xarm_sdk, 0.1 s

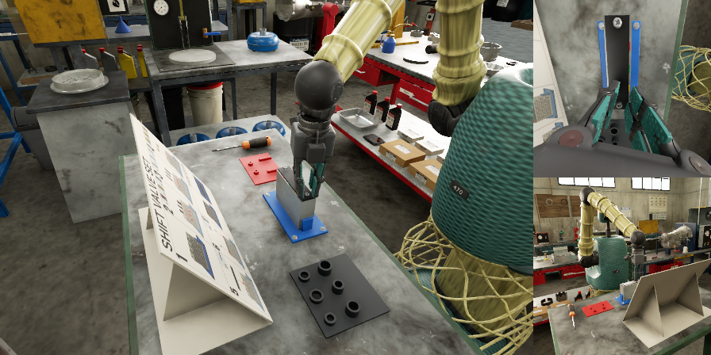R 641 -11 123, 0 -3 -100, -98 17 0, 21. Camera 876 511 554, -21 -78 -59, -97 26 1
arm.set_servo_cartesian([640.6, -10.7, 123.4, -179.8, -1.7, -100.0])
arm.set_gripper_position(156)

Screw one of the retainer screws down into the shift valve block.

arm.set_servo_cartesian([647.9, -10.6, 123.2, -179.8, -1.6, -72.0])
